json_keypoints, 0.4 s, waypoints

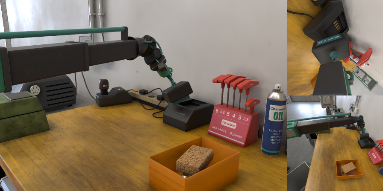R 881 -545 166, 6 -59 -80, 40 -72 56, 0. Camera -246 -548 444, 96 11 -27, 11 -99 -1
{"arm": {"points": [874.7, -473.6, 262.2, 877.4, -537.7, 160.3, 885.4, -552.2, 171.6]}}

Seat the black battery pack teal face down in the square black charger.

{"arm": {"points": [893.3, -568.8, 284.0, 904.2, -593.1, 166.6, 916.8, -607.5, 172.4]}}
